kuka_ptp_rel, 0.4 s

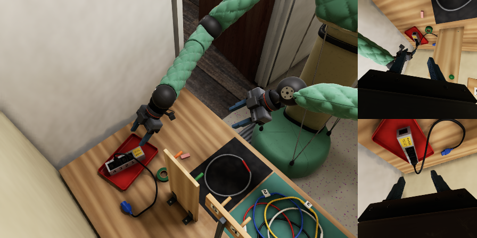R joints 34 31 -29 82 15 -69 42, 972 -407 204, 60 -22 -77, 34 94 0, 68. L joints 87 30 -106 111 -135 37 -118, 758 -114 359, 43 -58 -69, 71 69 -13, 56. Torso joints 914. Camera 1287 131 1170, -41 -40 -82, -65 76 -4

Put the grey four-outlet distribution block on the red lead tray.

R: PTP_REL {A1 -0.05, A2 0.04, A3 0.04, A4 0.33, A5 0.00, A6 -0.28, A7 0.07}
